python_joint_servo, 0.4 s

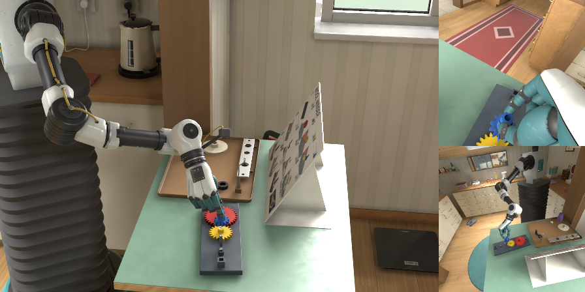R joints -16 64 86 18 -72 130, 334 -707 119, 34 -17 -92, -37 -93 4, 3, tips 17 34 124, 17 59 126, 7 45 63, -10 43 56, -22 42 51. Torso joints 447. Base. Camera -223 -1996 1130, 34 80 -50, 92 -39 0
arm.servo_j([-0.279, 1.120, 1.508, 0.316, -1.260, 2.276])
arm.gripper.move(0.003)
arm.move_thumb(0.017, 0.034, 0.124)
arm.move_index(0.017, 0.059, 0.126)
arm.move_middle(0.007, 0.045, 0.063)
arm.move_ring(-0.010, 0.043, 0.056)
arm.move_little(-0.022, 0.042, 0.051)
torso.move(0.447)
base.move(0.000, 0.000, 0.000)

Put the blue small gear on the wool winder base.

arm.servo_j([-0.221, 1.069, 1.395, 0.282, -1.208, 2.222])
arm.gripper.move(0.000)
arm.move_thumb(0.019, 0.049, 0.119)
arm.move_index(0.019, 0.044, 0.120)
arm.move_ring(-0.011, 0.042, 0.056)
arm.move_little(-0.021, 0.041, 0.051)
